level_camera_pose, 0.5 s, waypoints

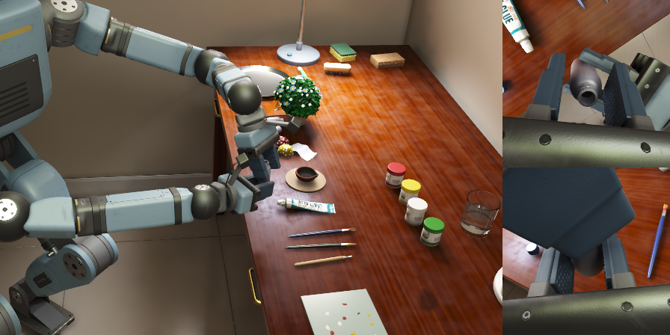R 80 892 1214, 78 14 61, 62 0 -79, 27. L 84 843 1213, 34 91 -24, -57 0 -82, 38. Camera 1014, 3 57 82, 100 -6 0
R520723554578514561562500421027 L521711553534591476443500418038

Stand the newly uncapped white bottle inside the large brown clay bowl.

R520723553578514561562500421021 L521711553534591476443500418024
